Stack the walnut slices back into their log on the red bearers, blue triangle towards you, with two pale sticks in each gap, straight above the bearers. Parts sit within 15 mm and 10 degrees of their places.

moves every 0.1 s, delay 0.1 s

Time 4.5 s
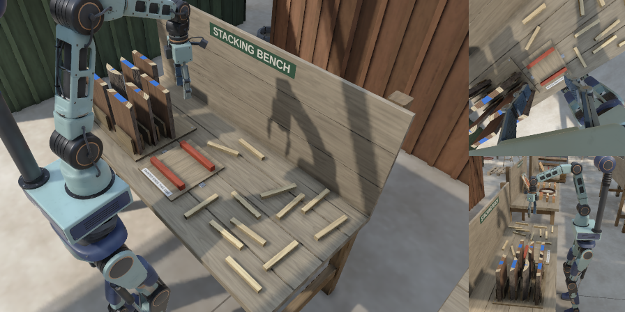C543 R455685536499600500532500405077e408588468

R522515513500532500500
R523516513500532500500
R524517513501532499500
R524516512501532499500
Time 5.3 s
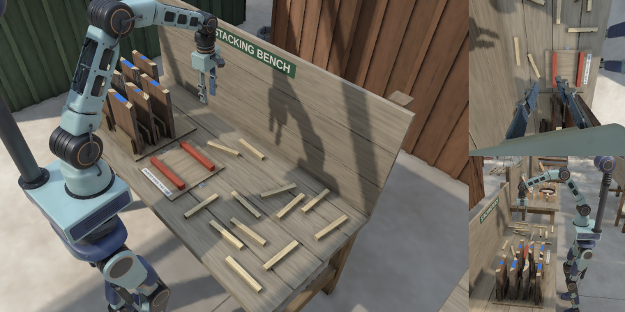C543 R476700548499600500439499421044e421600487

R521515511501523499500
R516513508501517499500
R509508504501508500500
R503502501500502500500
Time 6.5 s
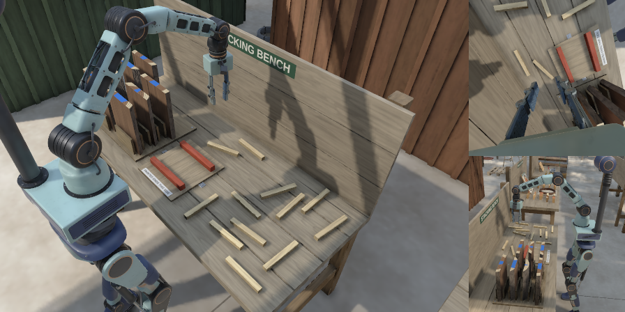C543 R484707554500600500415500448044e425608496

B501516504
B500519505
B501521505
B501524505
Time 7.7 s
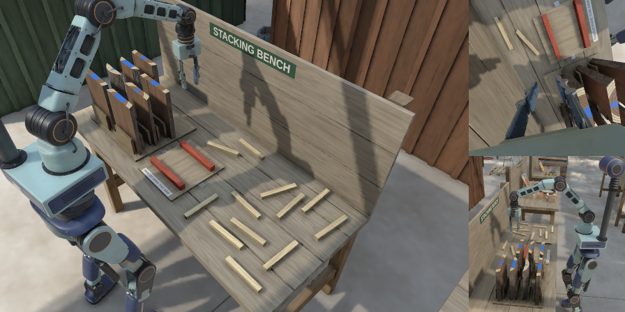C543 R452707584500600500418500443044e397608521

B501538509
B501538509
B502538510
B502539510
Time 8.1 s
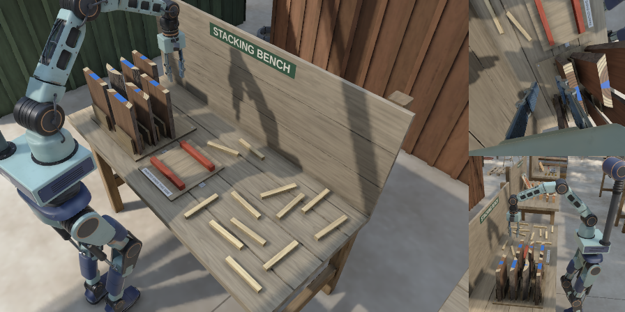C543 R435707597500600500419500441044e383608533

B501539509
B501538509
B501538509
B502537509
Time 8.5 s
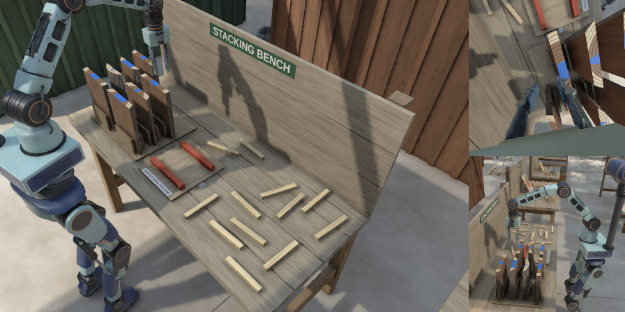C543 R418707610500600500421500439044e368608545

B502536509
B501535509
B501533508
B501532508
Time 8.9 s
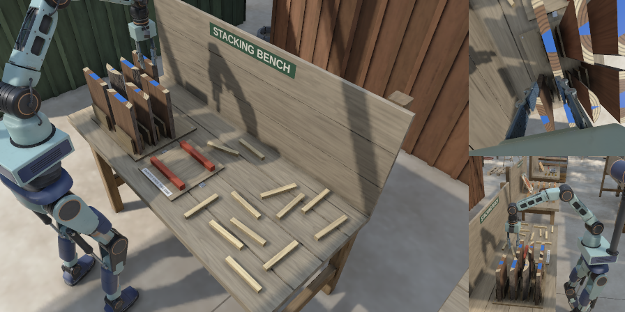C543 R402707622500600500423500436044e353608555

B501530507
B501528507
B501525506
B501523505
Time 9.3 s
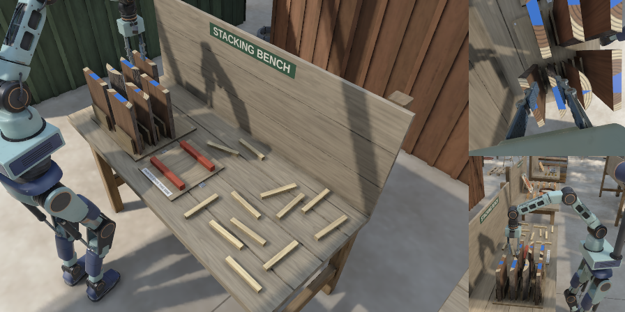C543 R389707631500600500424500435044e341608564

B501521505
B501518505
B501515504
B500512503
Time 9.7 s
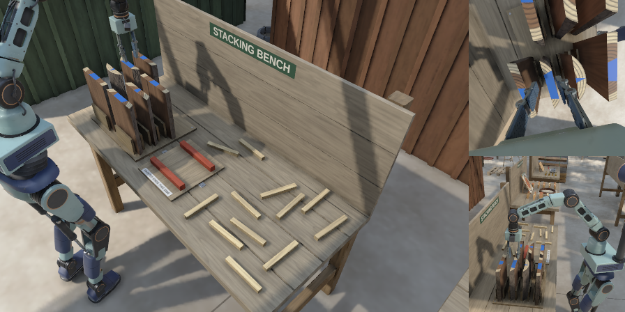C543 R379707638500600500425500434044e332608570

B500509502
B500506501
B500504501
hold
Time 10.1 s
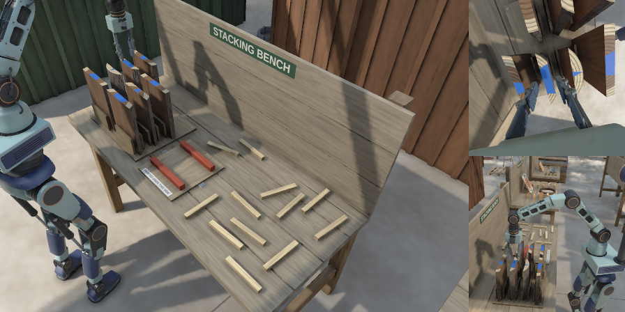C543 R376707640500600500426500433044e328608572

hold
hold
R499510501
R498521502
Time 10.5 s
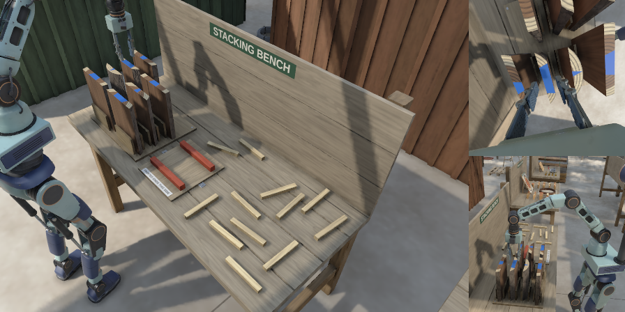C543 R376708640500600500426500433044e328608572

R498526501
R499525501
R500520500
R500514500
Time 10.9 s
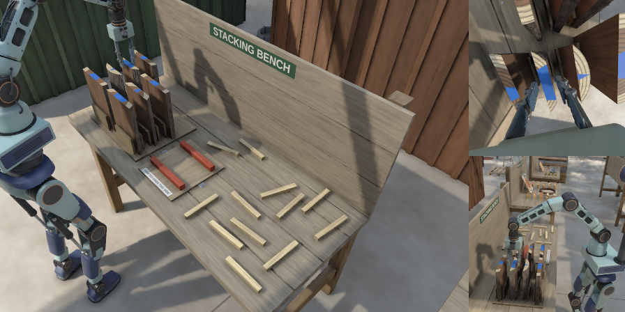C543 R375718641500600500426500433044e329611575

R500508500
hold
hold
hold
R500500500500500500460
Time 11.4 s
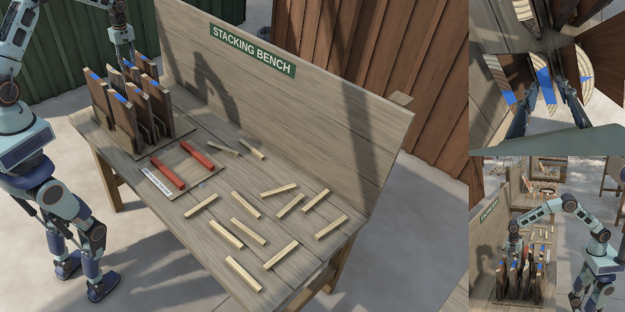C543 R375721641500600500426500433044e329613576

R500500500500500500460
R500500500500500500460
R500500500500500500462
hold
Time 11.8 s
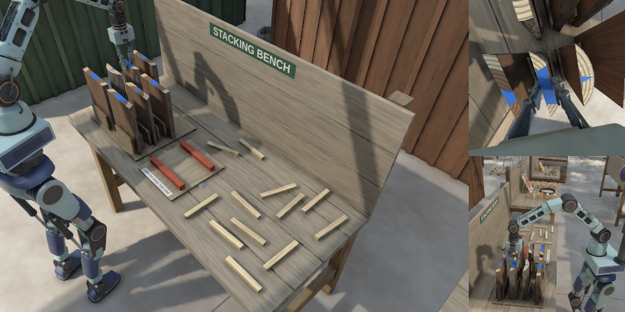C543 R375721641500600500426500433024e329613576

hold
hold
hold
R500492500
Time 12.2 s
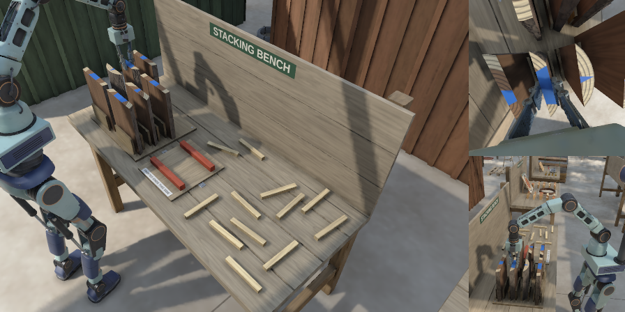C543 R375721641500600500426500433023e329613576

R500479500
R501463500
R500451499
R500448499
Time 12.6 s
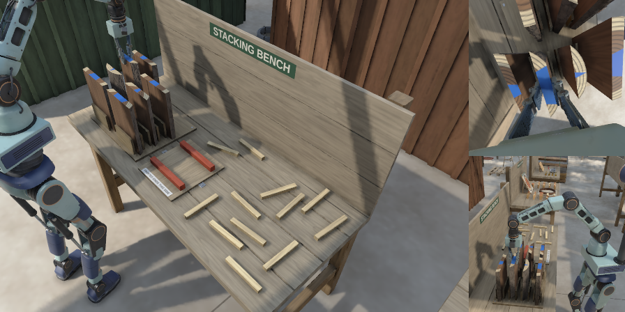C543 R375711640499600499426499433023e328610574

R500449500
R501449500501499499500
R502447499503499498500
R503445497504500497500
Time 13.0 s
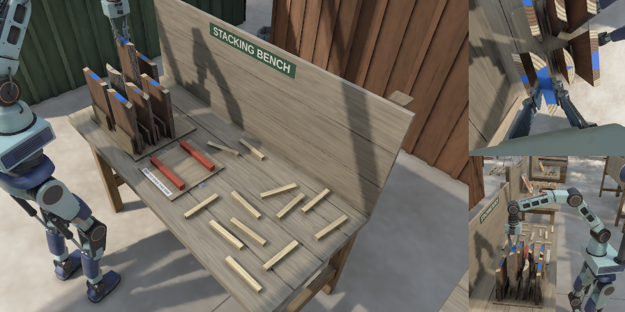C543 R375689641500600500426500432023e326605570

R506445494504501496500
R511447491504500496500
R517449487504500495500
R523456481504500495500
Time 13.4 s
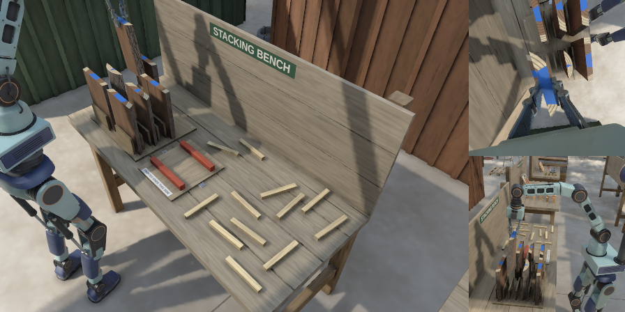C543 R379665638506600506426508433023e324600563

R529464475504500495500
R534476468505500495500
R536487462505500494500
R536494459504500494500
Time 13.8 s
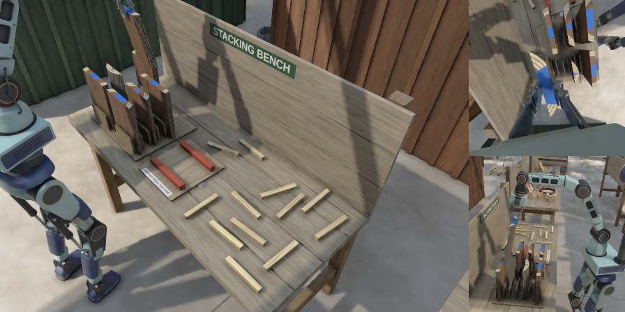C543 R392652626513598513427518434023e324595554

R535500459504500495500
R534506459504501495500
R534508457504501494500
R532509459504500494500
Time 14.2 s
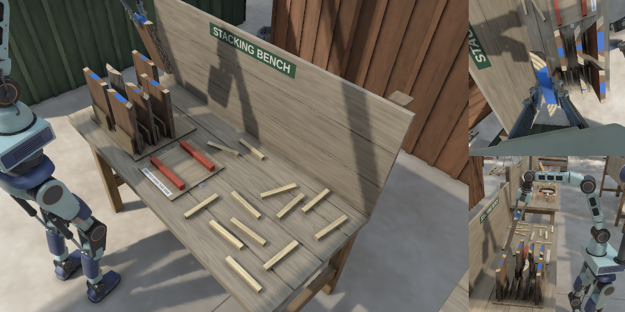C543 R408654607521596520429529436023e323589542

R532512459504500495500
R530516459504500495500
R528518459504500495500
R526521458503501495500
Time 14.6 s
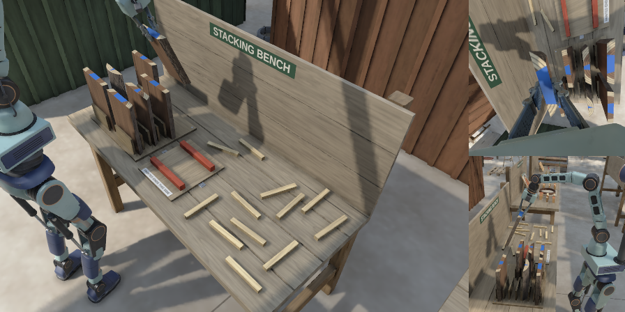C543 R422661590528592527432539438023e323587534

R524523460503501495500
R523528461503500495500
R520530462503500496500
R517533463502501497500
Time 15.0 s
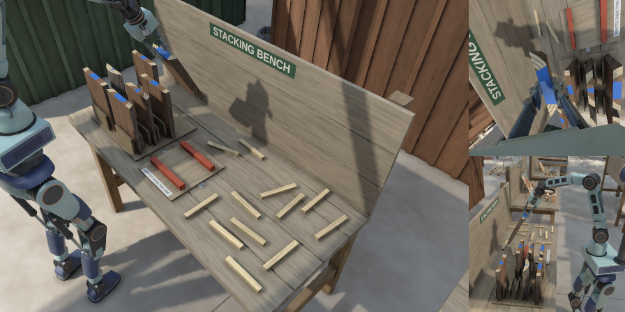C543 R432673572534588532435547441023e325587530

R515536464501501498500
R512538466
R510539468500500499500
R508541468
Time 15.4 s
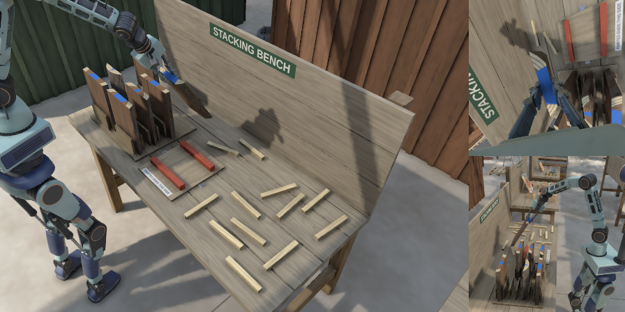C543 R439690557536587534435549442023e334589528

R508542467
R508542468
R508541469
R506538473
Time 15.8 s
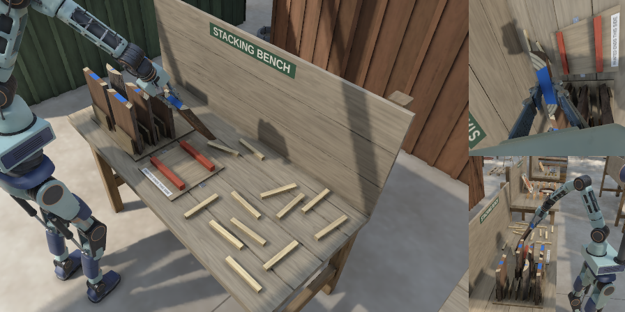C543 R443709543537587534436550442023e345595524

R504529479
R502517488
R501505495
hold
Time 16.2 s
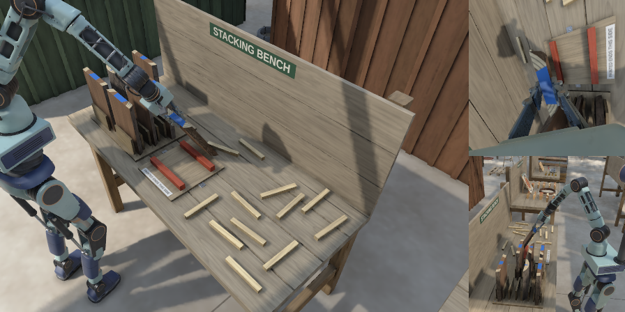C543 R445721535536587533435549442023e355600520

hold
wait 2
R499497500
hold
R499497500502500498500
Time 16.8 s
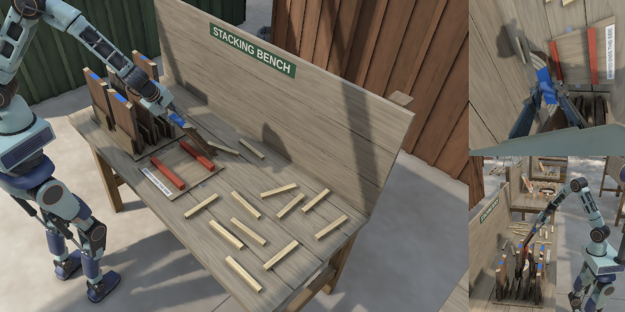C543 R445721535536587533435549442023e355600520

hold
hold
hold
R499507500501500498500
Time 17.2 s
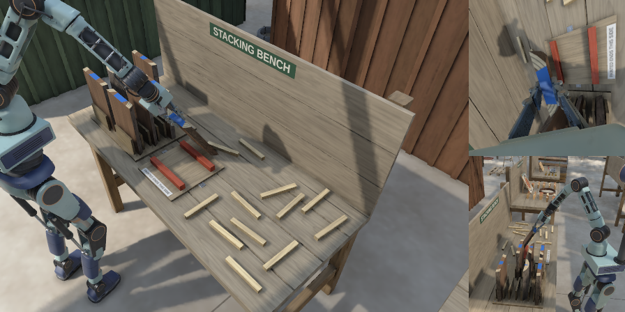C543 R444721535537587534436550442023e354600519

R496516499503500497500
R493521496504500496500
R490518493505500495500
R486516490506499494500e504506465
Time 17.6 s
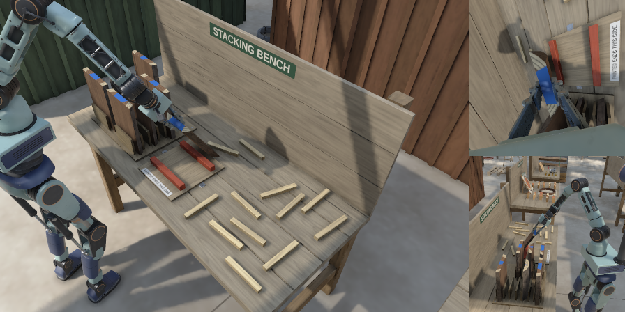C543 R443727535541584536438554444023e357602514

R484514487507499494500e503508463
R482516484509499492500e505511464
R480519484510499490500e509516466
R481521483511499489500e514524467
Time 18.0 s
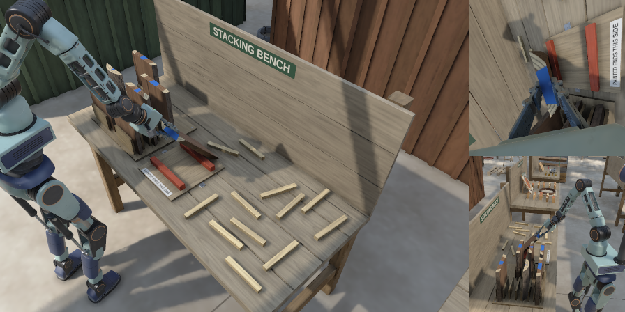C543 R437735529549575545444566450023e359606498

R482523484511499489500e518533465
R483526484511500488500e520543460
R483528485512500487500
R486529487511500487500
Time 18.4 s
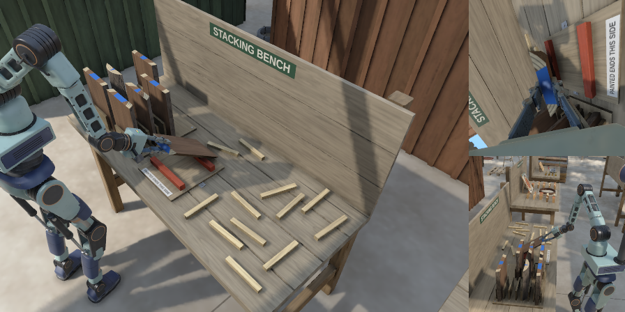C543 R429746522561555556459583463023e367621481

R487530488511500487500
R489531490511500487500
R491532492511500488500
R493530494510501489500
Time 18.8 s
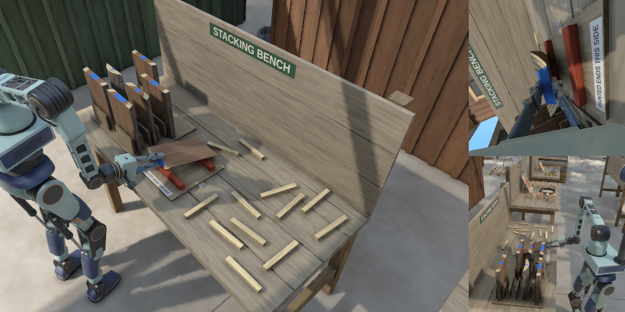C543 R423760517570529565479596481023e372652463

R494527496509501490500
R496521497506501493500
R498516498504501495500
R499512499503501497500
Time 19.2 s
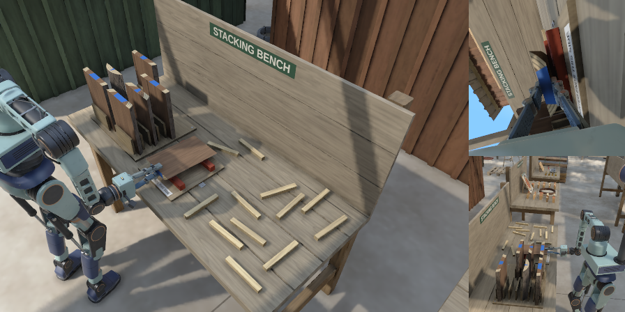C543 R421772515573506568495600496023e369680457

R499509499501501498500
R500505499500501500500
hold
hold
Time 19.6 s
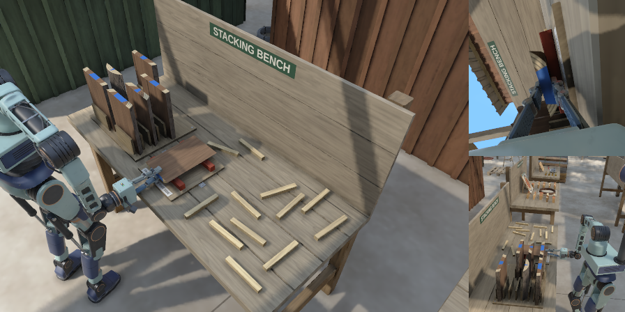C543 R420775515574499567500600501023e368688456

R500501499499500500510
R500501499499500500508
hold
hold
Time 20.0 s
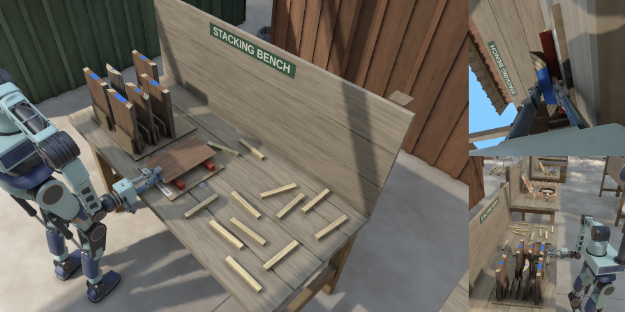C543 R420776514574500567500600500031e368688456

R498500499
R490500492
R482499484
R479497483500499501500
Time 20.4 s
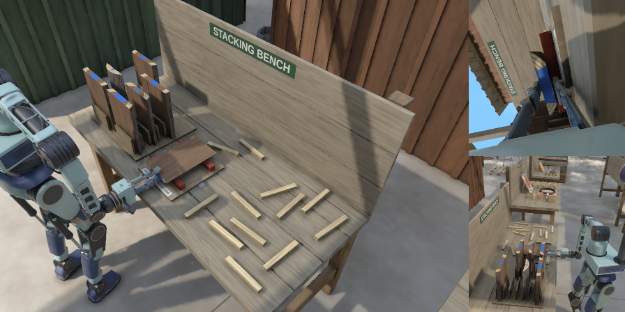C543 R419776513574500567500600500031e367688456

R479493487498498502500
R482481498494494504500
R485470509490490507500
R490465520487486509500
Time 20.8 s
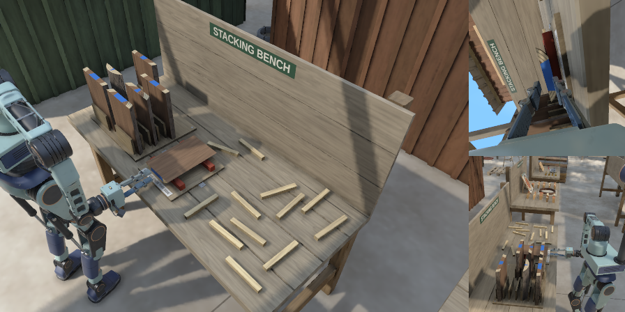C543 R410771508571506570497600496031e365680452

R494467527485484509500
R500477528487486507500
R504488524490490505500
R504495514494494503500
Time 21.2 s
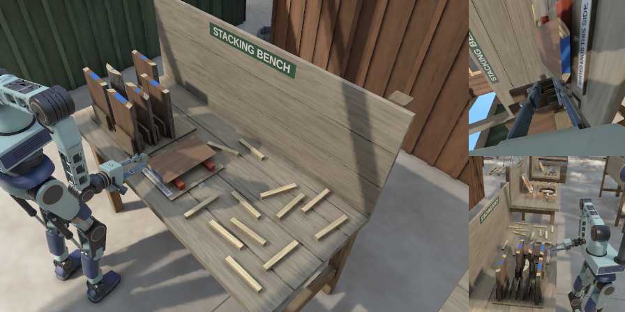C543 R407758518554529579487596473031e373650465

hold
hold
hold
hold
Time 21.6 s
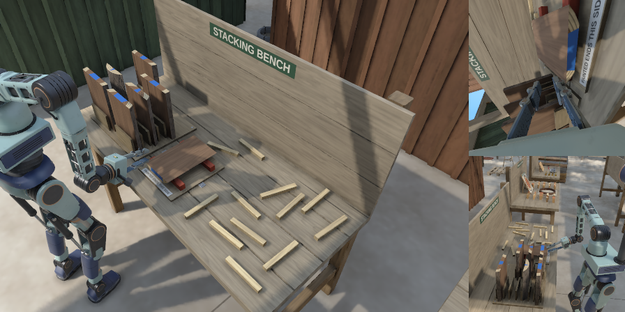C543 R408757521549535580486594468031e374645470

hold
R501501500
hold
hold
hold
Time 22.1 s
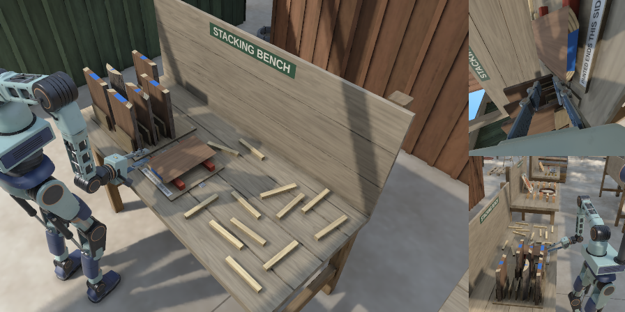C543 R408757521549535580486594468031e374645470

hold
B500498500
B499496500
B499494500
B498492500
B498489500
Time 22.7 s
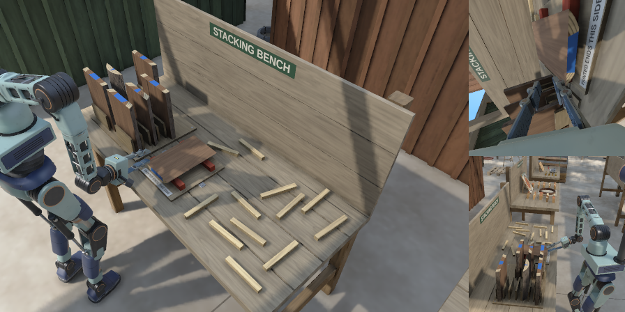C543 R409757520549535580486594468031e375645469

B498487500
B498486500
B497484500
B497481500
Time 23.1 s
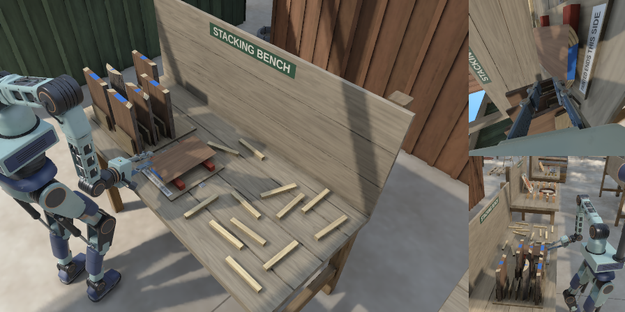C543 R413757517549535580486594468031e379645465

B496479500
B496478500
B496477500
B496475500
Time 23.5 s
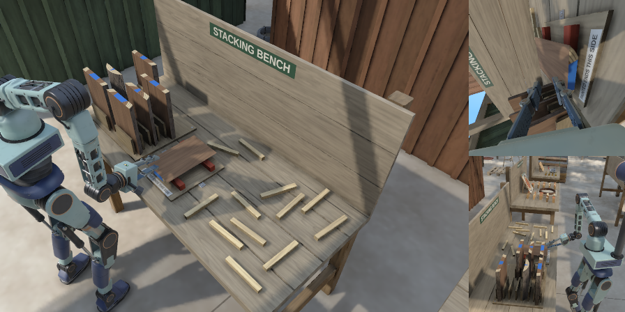C543 R420757511549535580486594468031e386645459

B495473500
B495471500
B495469500
B495468500
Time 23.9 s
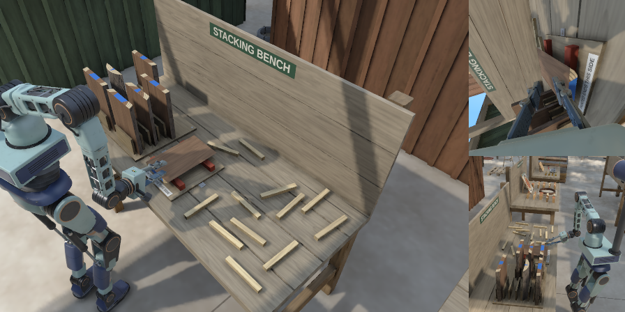C543 R429757503549535580486594468031e395645452

B494467500
B494466500
B494466500
B494464500
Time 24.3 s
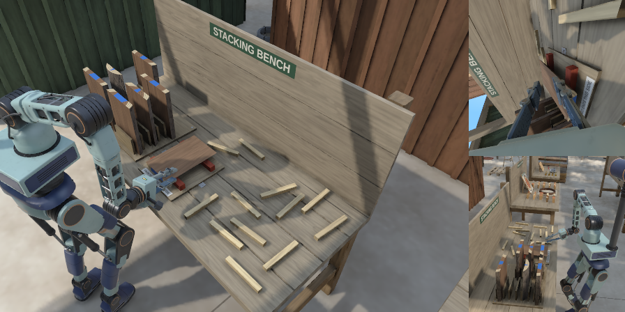C543 R441757493549535580486594468031e406645442

B494464501
B493463501
B493461500
B493460500
